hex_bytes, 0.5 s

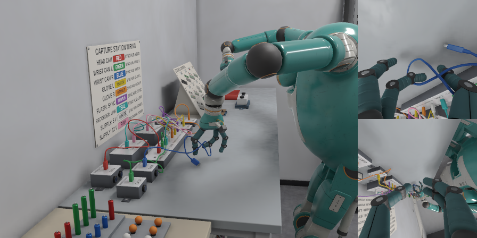R 236 271 1808, -5 67 -74, 93 -25 -29, 23, tips 0 -21 145, 12 19 147, -12 19 147. L 91 434 1298, -11 97 19, -90 -2 -43, 53, tips 0 50 145, 12 -49 147, -12 11 130. Base. Camera 1275, -1 24 97, 100 3 0

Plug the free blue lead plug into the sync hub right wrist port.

800800800800800800D208008008008008008008008008007AB7FF74F80B6B67F2940800800800800800800800800800800800800
